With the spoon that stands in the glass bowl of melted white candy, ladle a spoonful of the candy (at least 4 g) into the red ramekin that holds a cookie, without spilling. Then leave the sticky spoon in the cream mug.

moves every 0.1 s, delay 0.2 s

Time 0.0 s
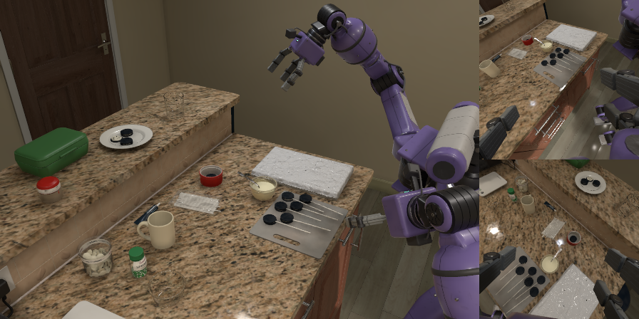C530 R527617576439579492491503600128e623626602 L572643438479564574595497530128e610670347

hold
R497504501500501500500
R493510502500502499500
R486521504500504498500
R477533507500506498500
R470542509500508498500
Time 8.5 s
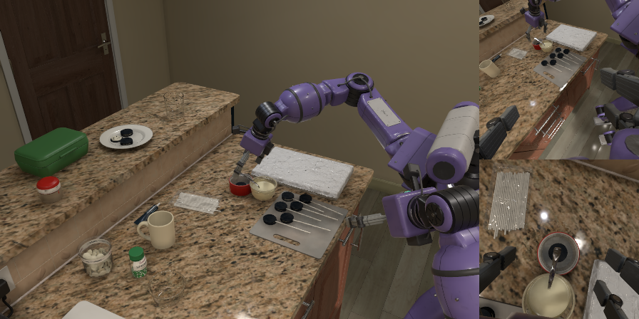C530 R499698579469594515543500590128e596633599 L572643438479564574596497529128e610670347

R503485496495500488500
R502491497497500492500
R501495499498500496500
hold
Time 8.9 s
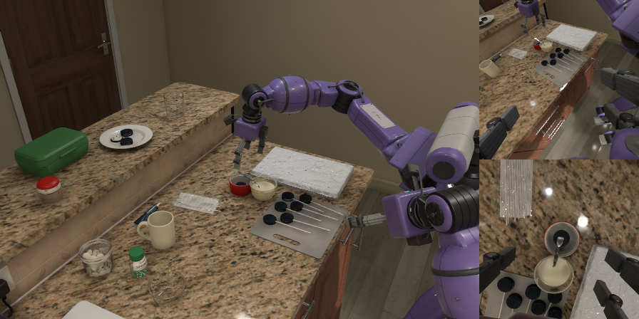C530 R500689577490599505543500590128e587639597 L572643438479564574595497530128e610670347

R500500500
hold
R500501500500500500460
R500502500500500500460
R500504500501500500460
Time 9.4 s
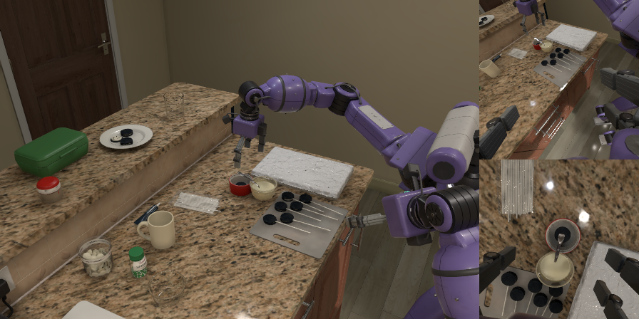C530 R501688577493600503543500590128e585640597 L572643438479564574595497530128e610670347

R499508501
R499511501500499500460
R499512500500499500460
R499513500500499500460
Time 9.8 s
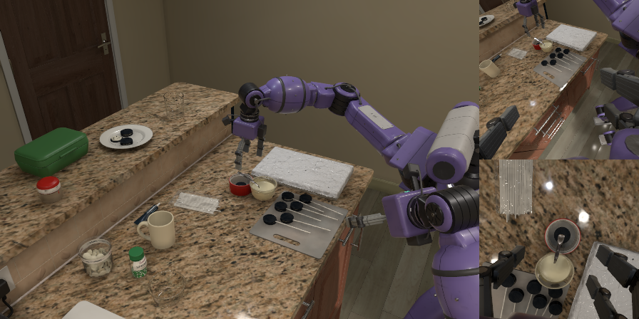C530 R501690577493600504543500590099e585641597 L572643438479564574596497529128e610670347

R498514500500499500460
R498516501500499500460
R498517501500500501473
R499517501
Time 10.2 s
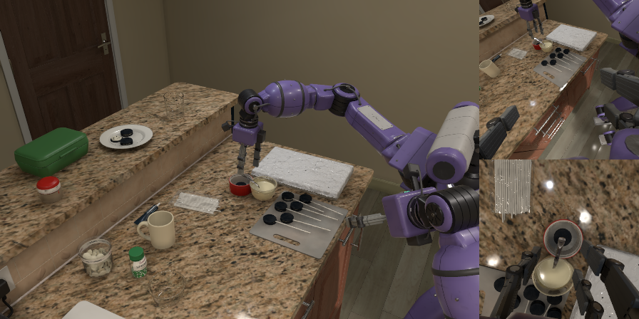C530 R500696577493600503541500591052e585641597 L572643438479564574596497529128e610670347

R500515501
R499513500
R499509500
R500505500
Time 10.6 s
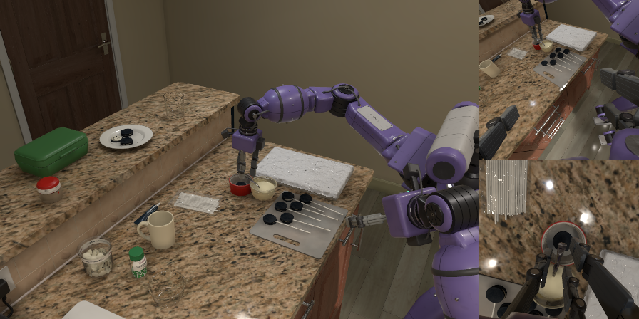C530 R499703577493600503541500591025e585642597 L572643438479564574596497529128e610670347

hold
hold
R500501500500500500484
hold
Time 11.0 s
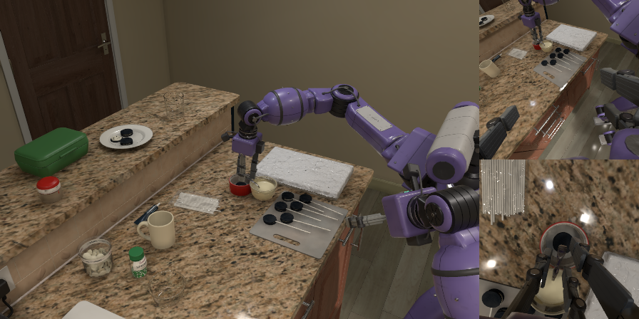C530 R499706577492600503541500591025e585642597 L572643438479564574596497530128e610670347

hold
hold
hold
hold
hold
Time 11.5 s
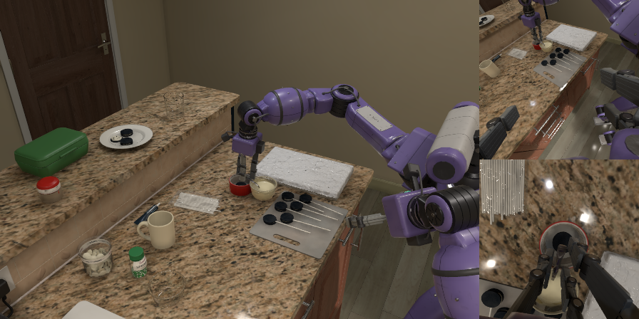C530 R499706578493600503541500591012e585642597 L572643438479564574596497529128e610670347

R499500500500500500497
hold
hold
R500500501
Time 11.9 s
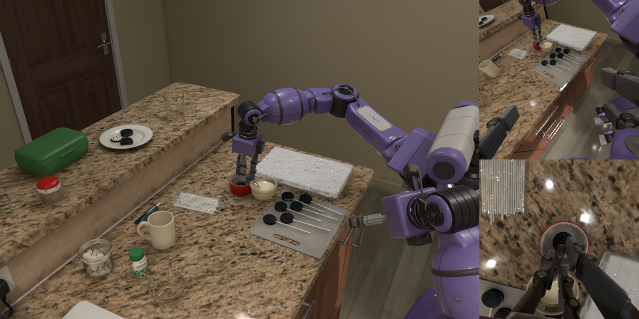C530 R499706577493600503541500591011e585642597 L572643438479564574596497530128e610670347

hold
hold
R500496500501500504500
R500492500503499508500
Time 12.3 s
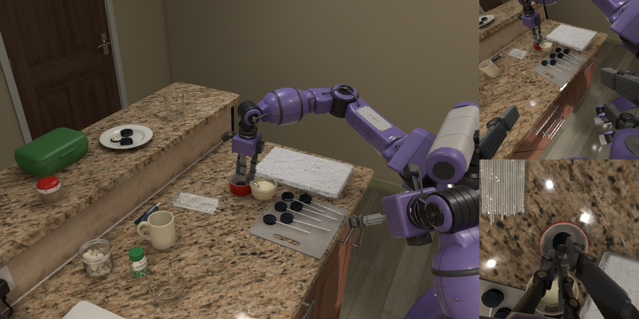C530 R499706578493600503541500591011e585642597 L572643438479564574596497530128e610670347

R501489497504495512500
R500488493503490513500
R499490488501481509500
R498495483500473504500
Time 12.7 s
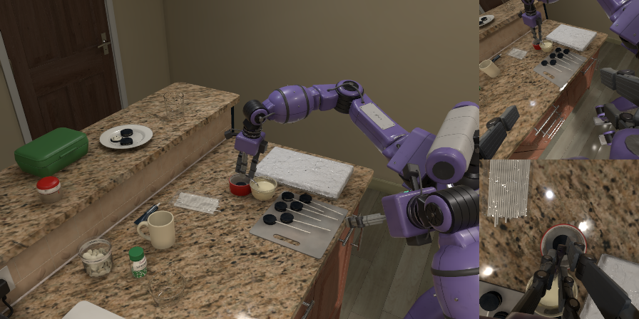C530 R499703577482598507538501592011e591638599 L572643438479564574596497529128e610670347

R498500480500469501500
R500500480500468500500
R503500480499467500500
R506500481499467500500
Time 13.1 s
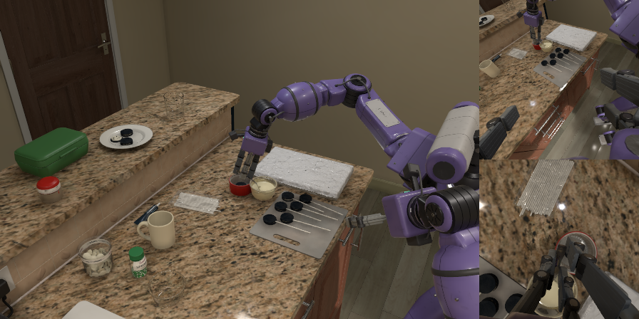C530 R499700570472596499503502600011e595634599 L572643438479564574596497529128e610670347

R508500482500467500500
R510500482500467500500
R512500483500467500500e499505502
R514500486500467499500
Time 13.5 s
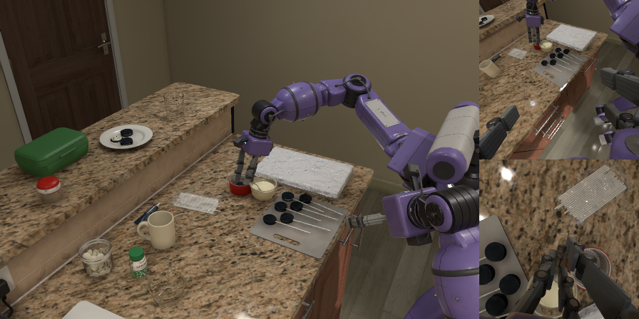C530 R501700562476596486454502589011e595634599 L572643438479564574596497529128e610670347

R516499487500467500500
R518501490500468499500
R519500492500468499500
R519500494500467500500
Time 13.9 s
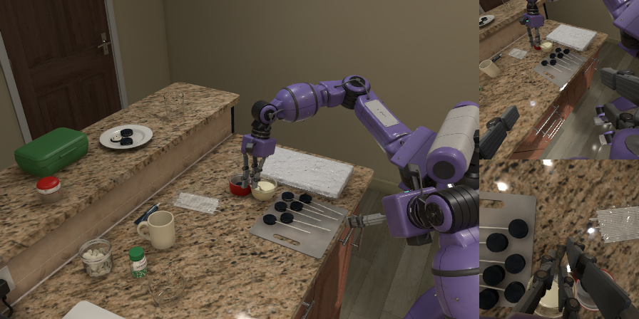C530 R507700556486596476417501556011e595635600 L572643438479564574596497530128e610670347

R520500497500467500500
R521500499500467499500
R520500501500467499500
R519500504500467500500
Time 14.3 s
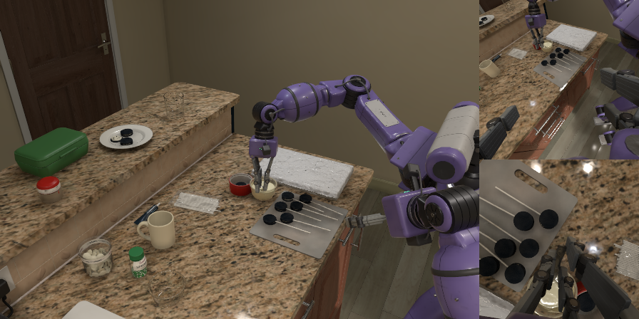C530 R516700553499596473401501510011e595635600 L572643438479564574596497529128e610670347

R519500507500467500500
R519501509501468500500
R519502510502468501500
R518502512502468501500
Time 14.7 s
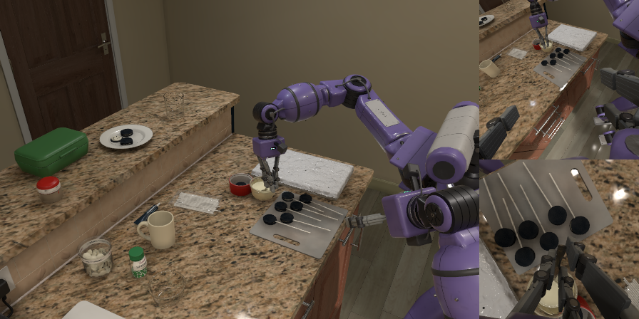C530 R524700555512596476408501461011e595635600 L572643438479564574596497529128e610670347

R517502513503469502500
R516503512503471502500
R512502509502478502500
R507501506501487501500
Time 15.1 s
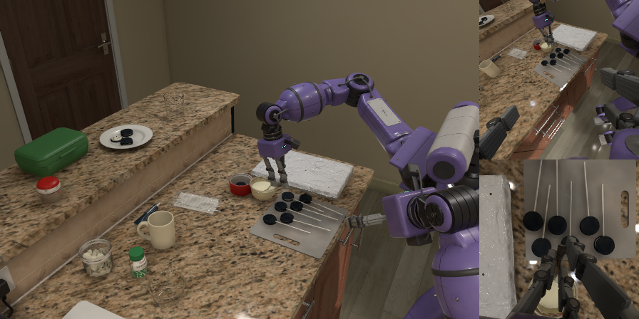C530 R532701560519597486437502423011e598633600 L572643438479564574596497529128e610670347

R503501503501494500500
hold
R500500500500500500500
hold
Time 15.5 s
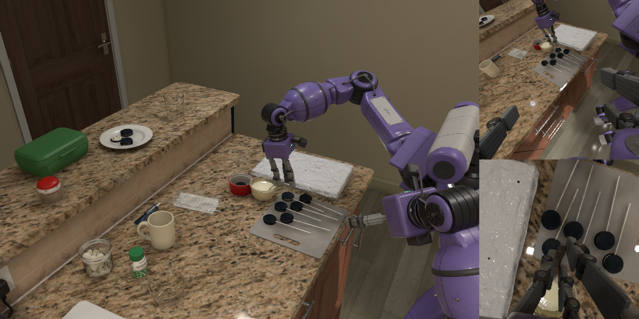C530 R536702563520598493456502410011e600631600 L572643438479564574596497529128e610670347

hold
hold
hold
hold
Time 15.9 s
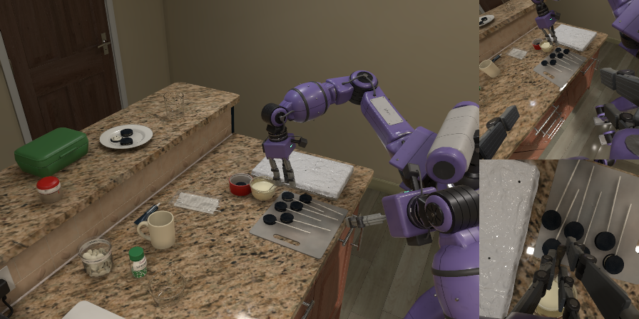C530 R536702563520598493456502410011e601631600 L572643438479564574596497529128e610670347

R501492499509500520500e533486503
R500484499518501540500e562473503
R482489509517500539500
R454503522511500527500
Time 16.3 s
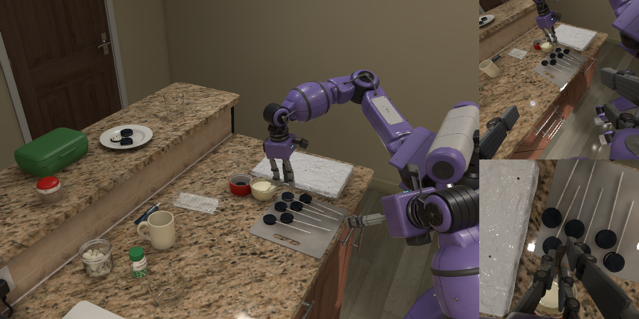C530 R535702563509600498456502410011e606629601 L571643438479564574596497529128e610670347

R452508523502500507500
R473498513494500488500
R489486506490500477500
R493480503488499475500
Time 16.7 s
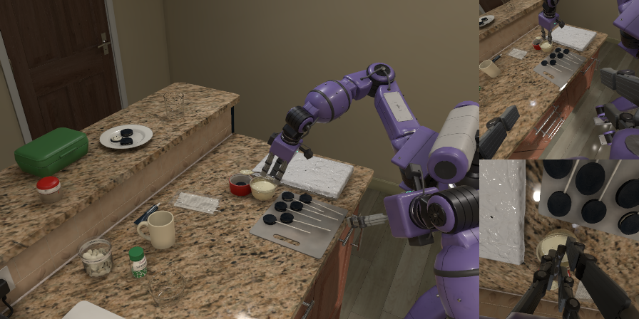C530 R522700569471595515455500411011e612626601 L572643438479564574595497530128e610670347

R497482499491499482500
R505485496
R529489485500500497500
R554495473499500496500
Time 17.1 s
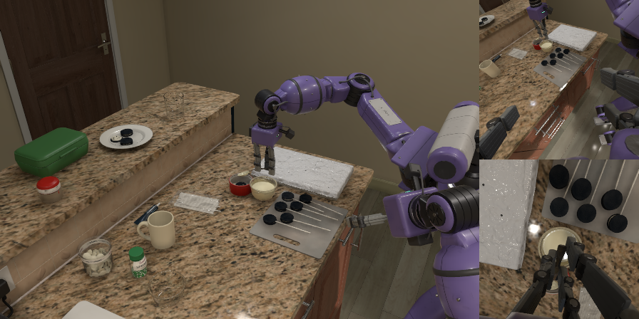C530 R519693571503600499456500410011e596634600 L572643438479564574595497530128e610670347

R543519479498500495500e522492503
R515545493498501495500
R497541501498501496500
R497517502499500499500
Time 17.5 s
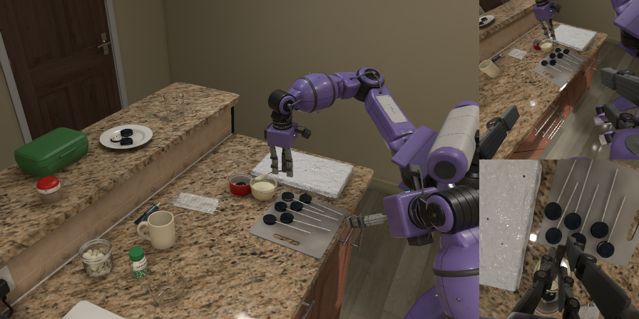C530 R535693563508600498456502410011e605629601 L573642437479564574596497529128e610670347

R504491499506500514500
R509477497515500531500
R487485507516500534500
R455502522511500525500e502499500
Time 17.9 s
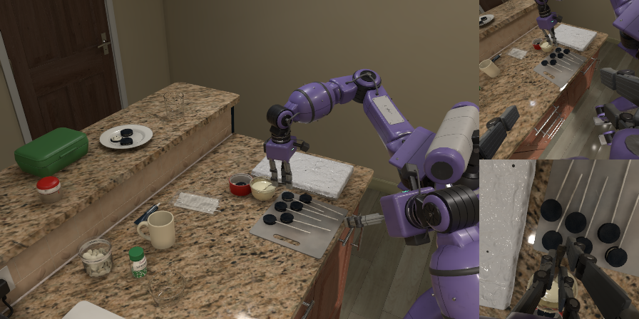C530 R534703563503600500455501411011e607629601 L571643438479564574596497529128e610670347

R453507524502500505500
R474498513493500487500
R489486505489500477500
R493480503488500475500
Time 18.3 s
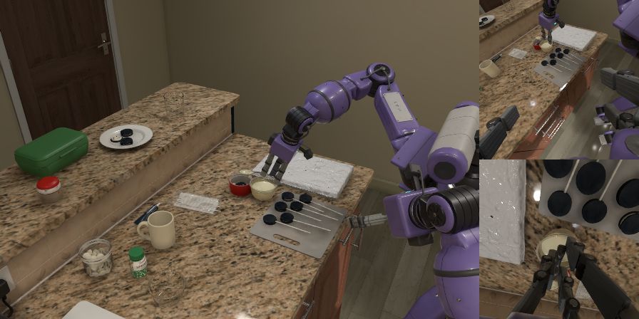C530 R522700569471595515455500411011e612626601 L572643438479564574595497530128e610670347

R497482500492499482500
R505486496
R529489485499500497500
R554495474498501496500
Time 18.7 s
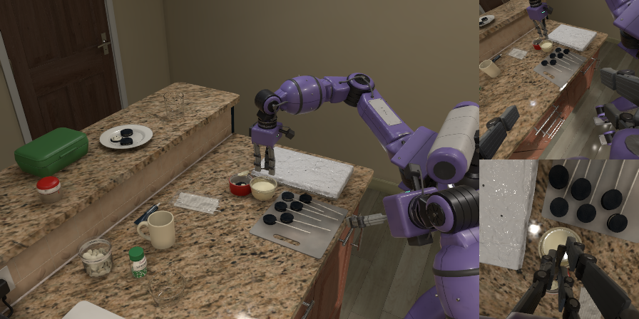C530 R519693571503600499456501410011e596634600 L572643438479564574595497530128e610670347

R543519479498500495500
R515545492498500495500
R498542500498500496500
R497517502500500499500
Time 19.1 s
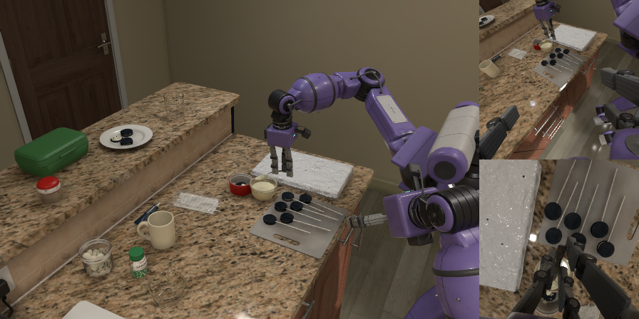C530 R535693563508600498456501410011e605629601 L573642438479564574596497529128e610670347

R504490499507500514500e524490502
R509477497514500531500e553477501
R487485508515500534500
R455502523511500525500
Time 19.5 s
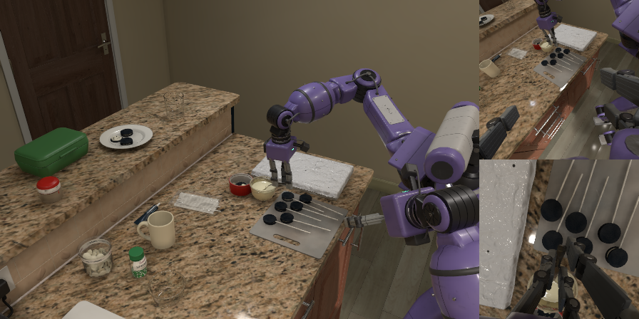C530 R534703563503600501456502410011e607628601 L571643438479564574596497529128e610670347

R453507523502500505500
R474499513494500487500
R489486505489500477500
R493480503488500475500
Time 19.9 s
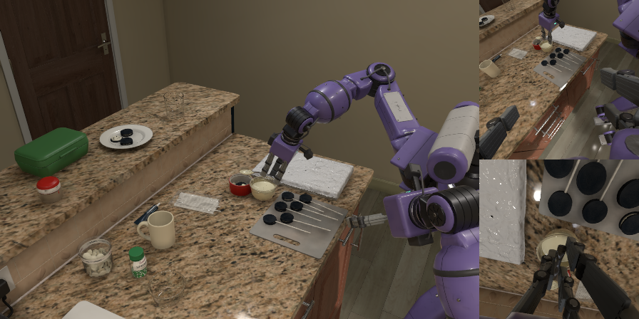C530 R522700569471595515455500411011e612625601 L572643438479564574595497530128e610670347

R497481500492500482500
R505485496497500492500
R530490485499500497500
R554496473498500496500
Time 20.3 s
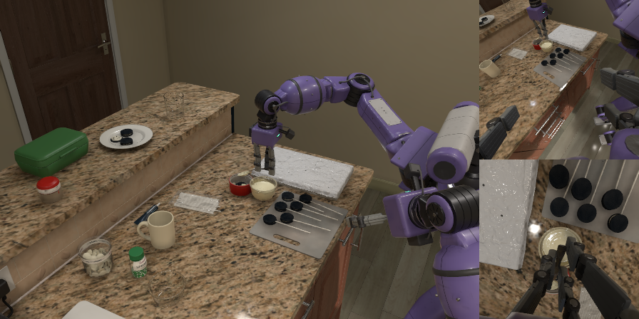C530 R518693571502600500455501410011e596634600 L572643438479564574595497530128e610670347

R543519479498500495500e521491503
R514545493498500495500
R497541500498500496500
R497517501499500499500
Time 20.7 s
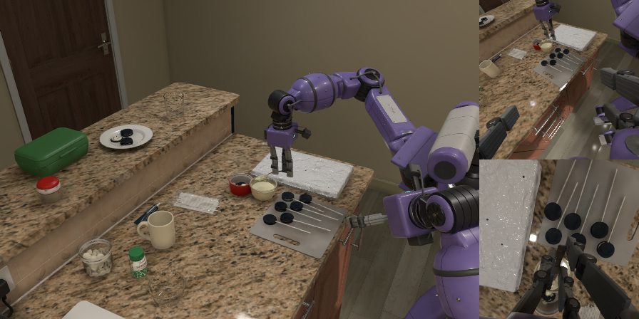C530 R535693563508600498456502410011e605629601 L573642437479564574596497529128e610670347

R505491499506500514500
R510477497515500531500
R487484508515500534500
R454502522511500526500e503499500
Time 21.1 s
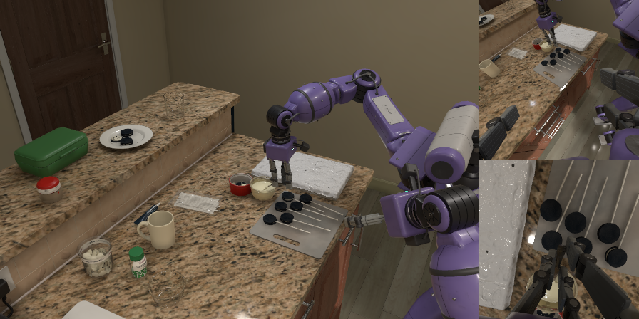C530 R534703563504600500456501410011e607628601 L571643438479564574596497529128e610670347

R452507524502500506500
R474498513494500486500
R489486505489500477500
R493481502488500475500
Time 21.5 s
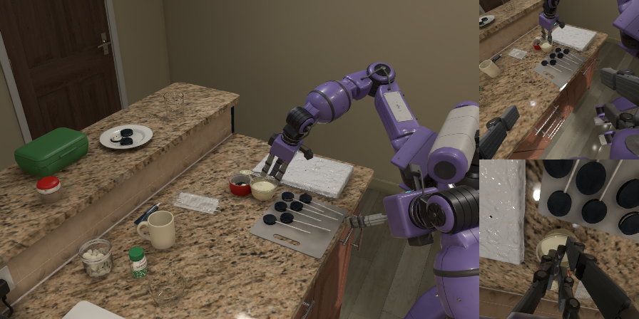C530 R522700569470594515455500411011e612625601 L572643438479564574595497530128e610670347

R497482500492500482500
R505485497497500492500
R530489485499500496500
R554496473498500496500
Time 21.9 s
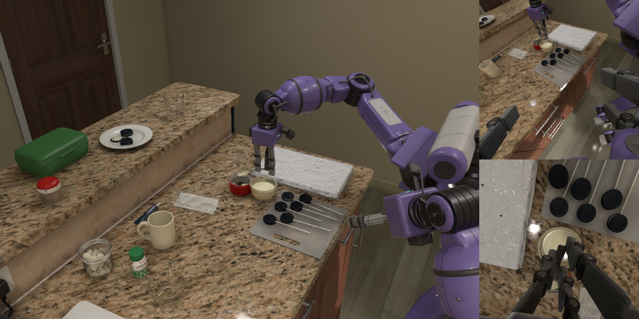C530 R518693571502600500455501411011e597634600 L572643438479564574595497530128e610670347

R543520479498500495500
R515545493498500495500
R497541501498500496500
R496517502499500499500
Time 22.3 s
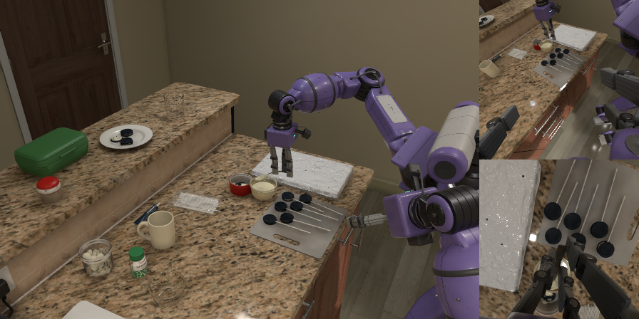C530 R535693563508600498456501410011e605628601 L573642438479564574596497529128e610670347

R505491499507500514500e525490502
R510477497515500531500e554476501
R487484507515500534500
R455502522511500525500
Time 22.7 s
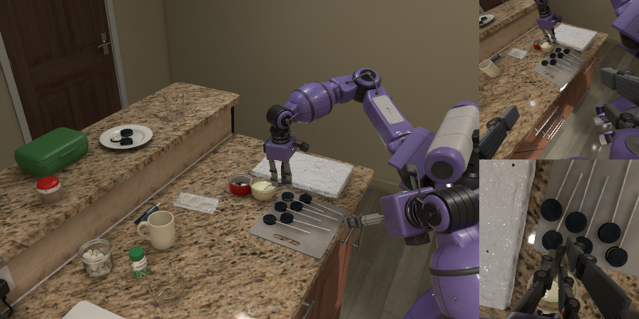C530 R534703563504600500455502410011e607628601 L571643438479564574596497529128e610670347

R452507523502500505500
R474498513493500486500
R490486506489500477500
R493480503488500475500
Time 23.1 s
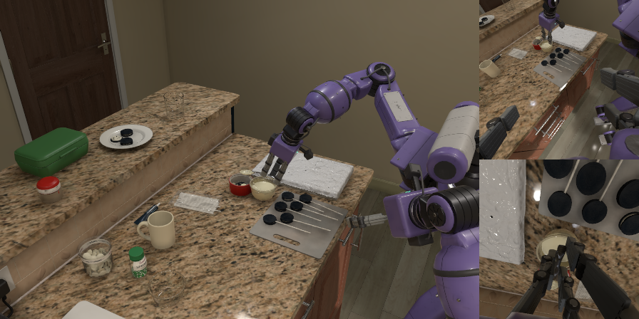C530 R522700569471594515455500411011e612625601 L572643438479564574595497530128e610670347

R496482500492500482500
R504486496
R530490485499500497500
R554495473498500496500
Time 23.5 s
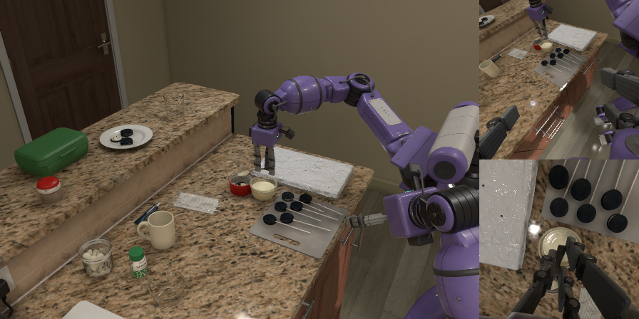C530 R519693571503600500455501411011e596634600 L572643438479564574595497530128e610670347

R543519479498500495500e522491503
R515545493498500495500
R498541500498500496500
R497518501
